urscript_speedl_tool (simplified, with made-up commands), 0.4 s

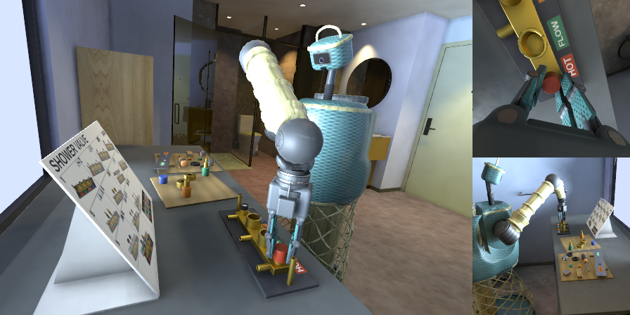R 126 302 437, 0 100 0, 93 0 -36, 29. Base. Camera 364, 2 25 97, 100 -9 0

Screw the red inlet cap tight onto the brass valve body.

speedl(in_tool([0.000, 0.002, 0.000, -0.02, -0.01, -1.50]), a=5)
rq_move(154)
set_base([0.000, 0.000, 0.000])
